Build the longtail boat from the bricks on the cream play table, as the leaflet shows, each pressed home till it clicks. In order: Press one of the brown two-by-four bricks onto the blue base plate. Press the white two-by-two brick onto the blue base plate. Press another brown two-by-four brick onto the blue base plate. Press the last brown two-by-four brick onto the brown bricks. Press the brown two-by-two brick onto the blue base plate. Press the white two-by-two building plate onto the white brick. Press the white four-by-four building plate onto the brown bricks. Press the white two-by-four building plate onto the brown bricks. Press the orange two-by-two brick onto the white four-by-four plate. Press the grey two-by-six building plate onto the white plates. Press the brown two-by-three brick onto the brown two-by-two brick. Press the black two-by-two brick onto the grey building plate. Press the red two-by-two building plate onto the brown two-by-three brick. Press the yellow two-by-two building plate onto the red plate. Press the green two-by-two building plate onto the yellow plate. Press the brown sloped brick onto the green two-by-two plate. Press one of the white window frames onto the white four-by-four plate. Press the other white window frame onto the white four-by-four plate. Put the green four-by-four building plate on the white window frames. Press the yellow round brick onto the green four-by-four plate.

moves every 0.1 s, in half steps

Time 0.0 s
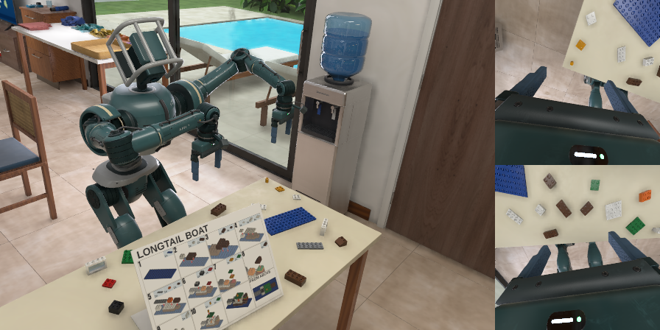C527 R473673575500600500443500418110e415630529 L545677666500600500442500418110e501610725

hold
B500500498
B500501493
B499502485
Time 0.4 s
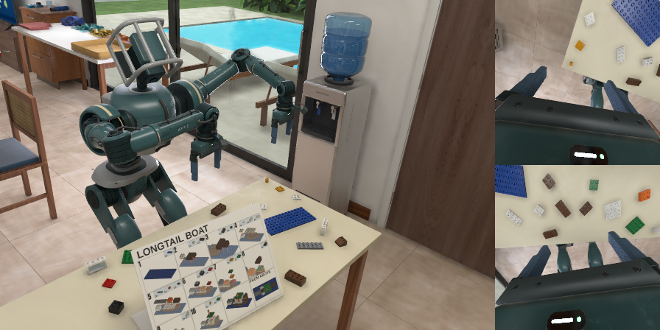C527 R472673574500600500442500419110e414630529 L546677664500600500441500419110e502610725

B498503476
B498505469
B498506462
B498506456
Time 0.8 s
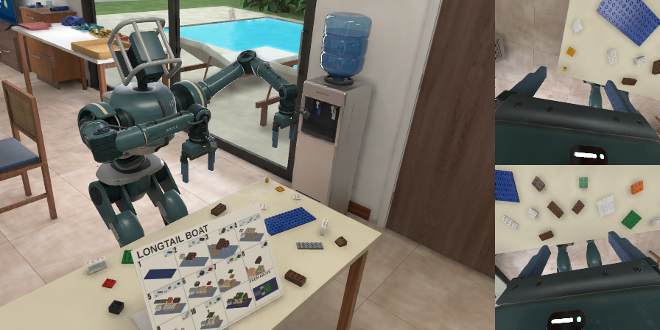C527 R465673569500600500434500425110e404630530 L547677652500600500433500425110e508610718

B497507449
B497508443
B496509437
B496510432
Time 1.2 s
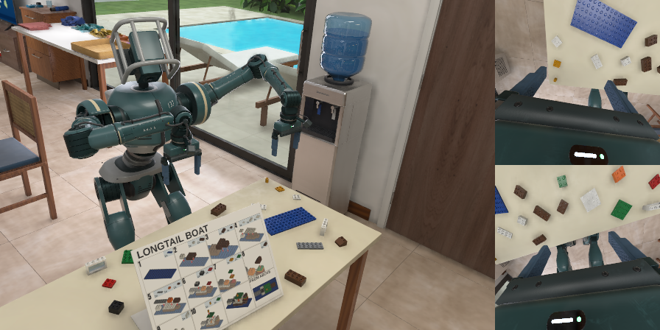C527 R451673563500600500422500438110e385630534 L546677630500600500421500438110e519610702

B496510427
B496511424
B496511421
B496512419
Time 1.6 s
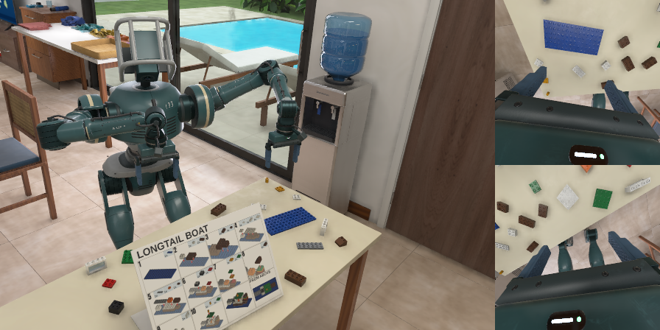C527 R431673559500600500410500457110e361630546 L540677602500600500409500458110e530610679

B496512417
B496512416
B496512416
B495512415
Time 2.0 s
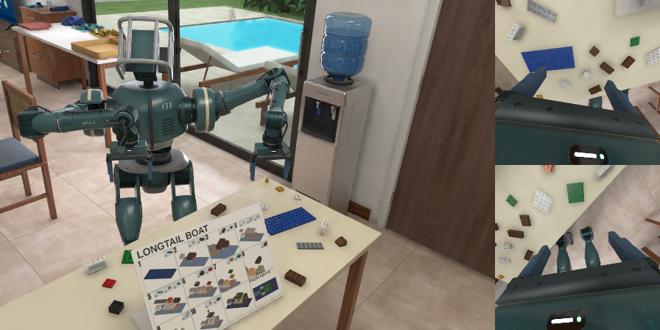C527 R409673559500600500402500481110e338630564 L525677573500600500402500482110e535610651

B495512417
B496512419
B496512420
B496511424
